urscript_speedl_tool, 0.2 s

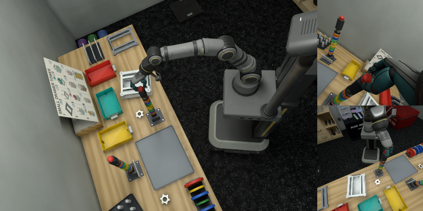R -263 1084 541, -1 99 -13, -97 -4 -23, 19, tips 11 24 104, 18 57 106, 3 55 105. Base. Camera 2268, -15 92 37, 99 16 0

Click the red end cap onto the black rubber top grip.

speedl(in_tool([-0.003, -0.004, 0.016, 0.00, 0.00, 0.00]), a=5)
rq_move(242)
set_thumb([0.000, 0.000, 0.000])
set_index([0.000, 0.000, 0.000])
set_middle([0.000, 0.000, 0.000])
set_base([0.000, 0.000, 0.00])
